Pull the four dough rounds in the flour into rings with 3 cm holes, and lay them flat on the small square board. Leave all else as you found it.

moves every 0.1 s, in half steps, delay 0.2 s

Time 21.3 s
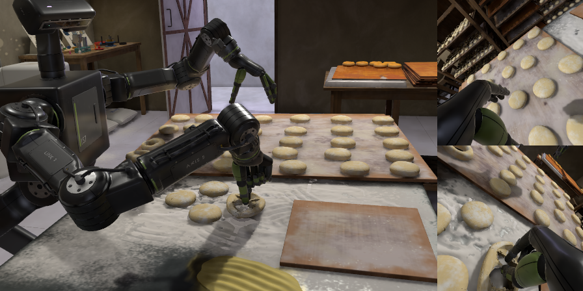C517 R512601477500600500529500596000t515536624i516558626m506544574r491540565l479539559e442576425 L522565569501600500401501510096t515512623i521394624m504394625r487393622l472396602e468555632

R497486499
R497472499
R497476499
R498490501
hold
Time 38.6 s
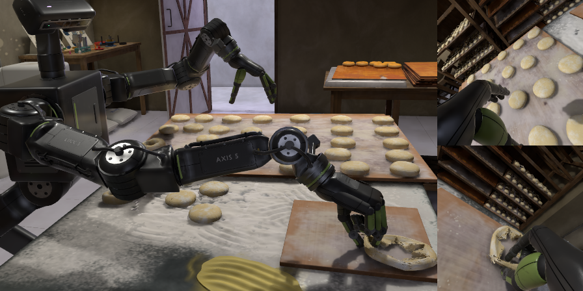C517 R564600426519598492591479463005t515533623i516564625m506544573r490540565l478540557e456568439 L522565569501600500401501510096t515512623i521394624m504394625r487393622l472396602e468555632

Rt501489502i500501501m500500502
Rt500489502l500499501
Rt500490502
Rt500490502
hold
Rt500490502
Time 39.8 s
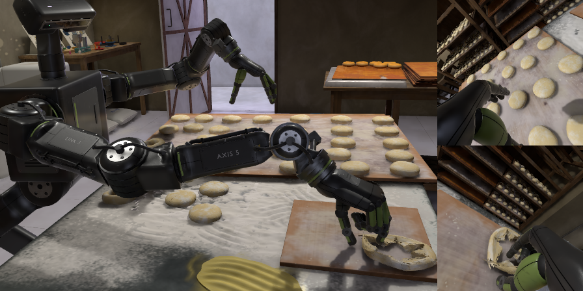C517 R564596426519598492591479463022t515518626i515567625m507544574r490540566l478539559e456566439 L522566569500600500401500510096t515512623i521394624m504394625r487393622l472396602e468555632

R449472524501472502500t500511498i500497500m500500498r500501499l501500499
R436482529500464504500t500507499i500495500m500499500r500500501l501500501
R435480532501462506500t500505500i500494500
R436484533501462506500m500500501r500500501l500500501
R436486533501464506500t500503500i501496500
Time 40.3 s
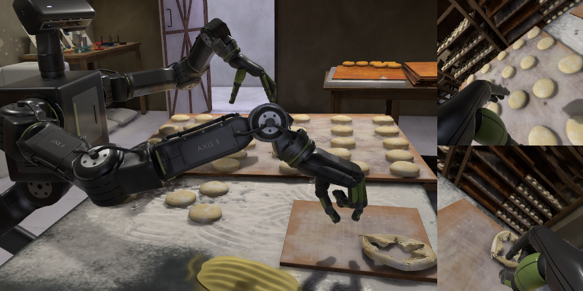C517 R551589432517598497598483487007t515531624i516561626m507543574r490540566l479539560e446567427 L522565569501600500401501510096t515512623i521394624m504394625r487393622l472396602e468555632

R436486533501464506500t499505500i500498500
R437486535500462504500t500504499i501495499m500500499r500500499l500500499
R435490536500462504500t500503500i500499500m499500500r500500499l501500500
R434492534501464506500r499500500
R436496533499464507500m500500501r500500501
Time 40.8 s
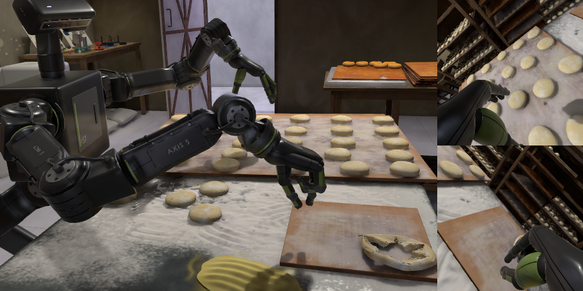C517 R534586442513599502597487521000t515536624i516555625m506544574r490540566l479539559e435569418 L522565569500600500401501510096t515512623i521394624m504394625r487393622l472396602e468555632

R437496535498464505500i500501500
R435500536498464505500e472500483
R435504536498462505500e472496483
R437506535498462505500e477502488
R437508535498464505500e481506490
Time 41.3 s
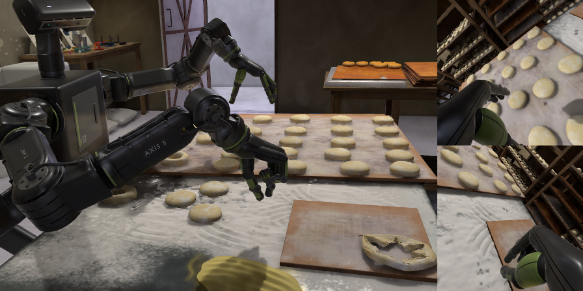C517 R516587451507600503585492553000t515536624i516556626m506544575r490540567l479539560e427569413 L522565569501600500401501510096t515512623i521394624m504394625r487393622l472396602e468555632

R437510535497464504500
R435512536496464505500
R437512535496464505500
R439512534497464504500
R444512531497466504500
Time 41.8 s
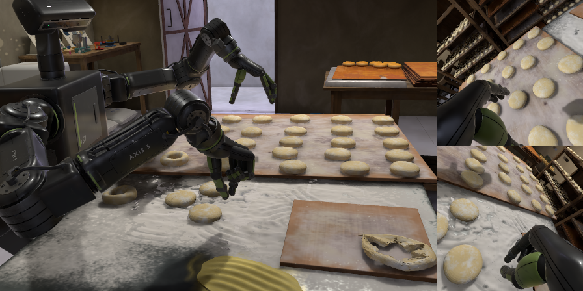C517 R497591462502600501559498581000t515536624i516556626m506544575r490540567l479539560e421570410 L522565569501600500401501510096t515512623i521394624m504394625r487393622l472396602e468555632

R453508526497472504500
R470504517499484503500
hold
hold
R498498501500500500500
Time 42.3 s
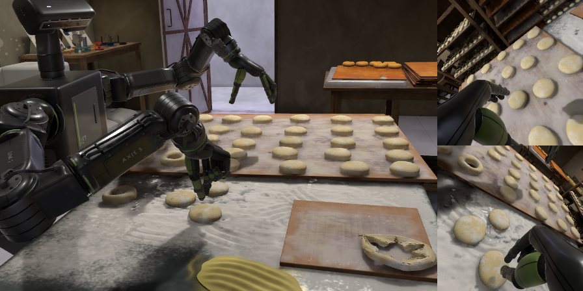C517 R489593466500600500545500589000t515536624i516556626m506544575r490540567l479539560e419571409 L522565569500600500401501510096t515512623i521394624m504394625r487393622l472396602e468555632

hold
R498500501
R499516503
R497536504
R497542502
R497540499
R498536501
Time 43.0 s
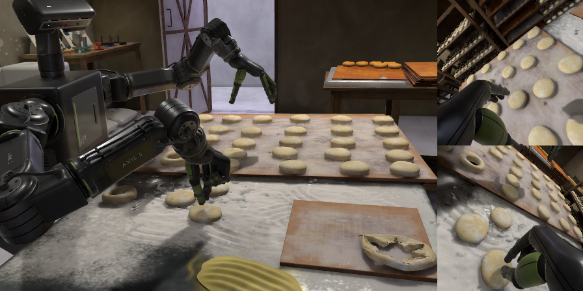C517 R488598466500600500545500589000t515536624i516556626m506544575r490540567l479539560e417573409 L522566569500600500401501510096t515512623i521394624m504394625r487393622l472396602e468555632

R498538501498500501500
R497538499i500502500
R497536499i499503501
R497534499
R496534497i499504502
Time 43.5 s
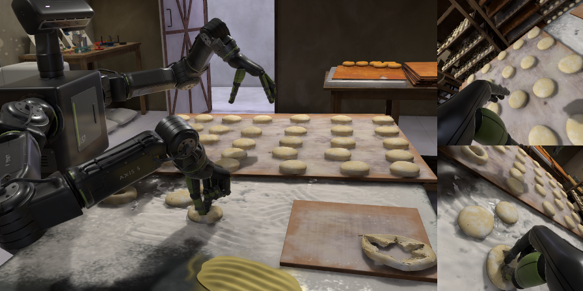C517 R488603467501600500545499589000t515537624i517554624m506544575r490540567l479539560e416575409 L521565569501600500401501510096t515512623i521394624m504394625r487393622l472396602e468555632

R498534497i499505502
R498534497
Ri499505501
Rt500494501i498510501
Rt500493501i498511501
Rt501492501i498511501
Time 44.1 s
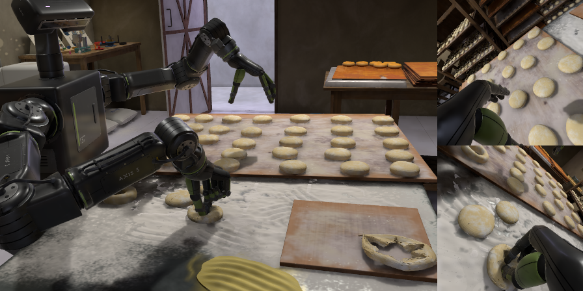C517 R488604467502600501545499589000t515538624i516556625m506544575r490540567l479539560e416575409 L521565569501600500401501510096t515512623i521394624m504394625r487393622l472396602e468555632

Rt501492502i498511502
Rt501486502i498515502
R497530499t501485502i498516502
R497528499t501481502i497519502
R497526499t501477502i497522502
R497524499t502475502i498523501
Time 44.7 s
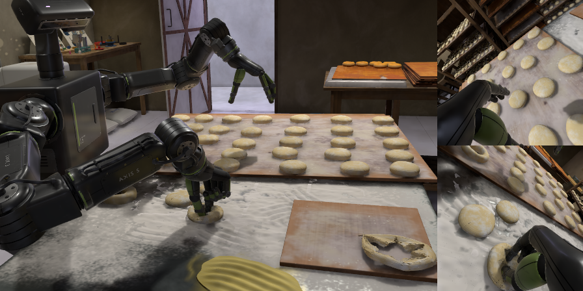C517 R488604467502600500545499589002t515535622i516561624m506544575r490540567l479539560e416575409 L521565569501600500401501510096t515512623i521394624m504394625r487393622l472396602e468555632

Rt502470501i499529500
R498522497i499526500
R496520497t502466499i500530498
R496518497t501467498i500526497
Rt502463496i501528496
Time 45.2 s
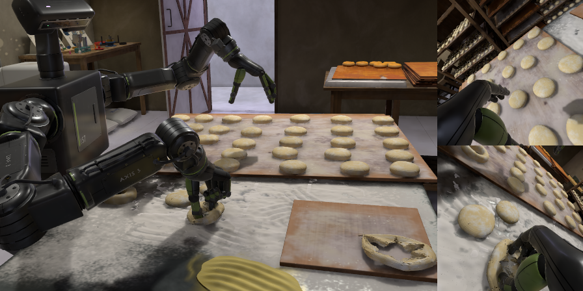C517 R489604467501600500545499589030t516518623i515582624m506544575r490540567l479539560e416575409 L522565569501600500401501510096t515512623i521394624m504394625r487393622l472396602e468555632

Rt499467494i501525495
R495514496t501467493i501524495
Rt502471492i502521494
R498510497t504473491i502519494
R497508499t502480492i502512496
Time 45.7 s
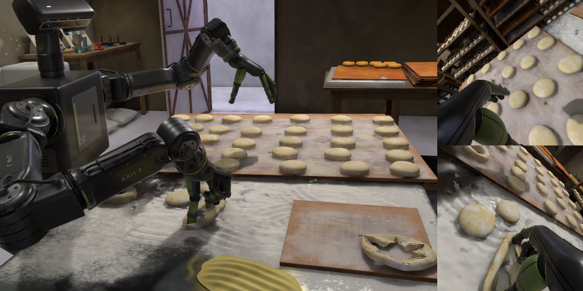C517 R488605467500600500545500589069t516490622i515604623m506544575r490540567l479539560e416575409 L522565569501600500401501510096t515512623i521394624m504394625r487393622l472396602e468555632

R498506501t500488494i501507497
R498502501t497507503i499487505m500500499r500500499
R498496501t497524507i499472506m500500497r500500497l500500498
R497490499t498537509i500462505l500500497e502490499
R497488499t499536506i502463501m500500497r500500497
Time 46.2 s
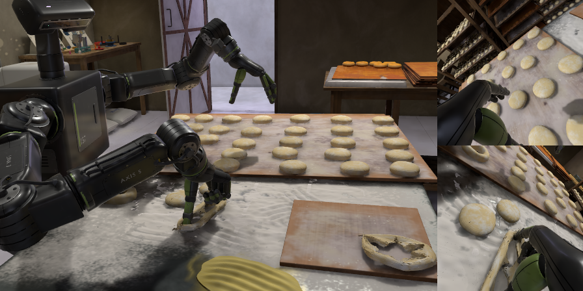C517 R488604467500600500545500589074t517484622i515602625m506544574r490540566l479539559e416575409 L522565569501600500401501510096t515512623i521394624m504394625r487393622l472396602e468555632

R497490499t500528502i502474497m500500497r500500497l501500497
R498490501t501534495i504467487m500500497r500500497
R499490503t502531489i503475488m500500497r500500497l501501498
Rt503535484i503476489m500500497r500500497l500500498
R498494501t499499501i496517508m500500505r500500504l500500504
